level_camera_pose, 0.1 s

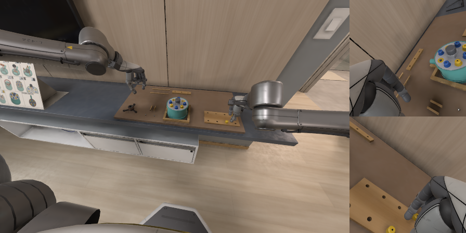R 278 408 404, 1 100 2, 17 -2 98, 16, tips 15 28 134, 16 73 135, 7 47 80, -11 43 71. L -173 310 494, 0 100 0, -64 0 -76, 19, tips 14 -26 134, 16 -75 135, 7 -47 80, -11 -43 72. Base. Head 9 45. Camera 479, 0 71 70, 100 0 0
R570602351501600502517498598016t500500500i500500500m500500500r500500500 L457578373500600500436500424019t500500500i500500500m500500500r500500500 B500500500 E500500

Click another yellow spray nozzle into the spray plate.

R569605351501600502517498598016m500500499
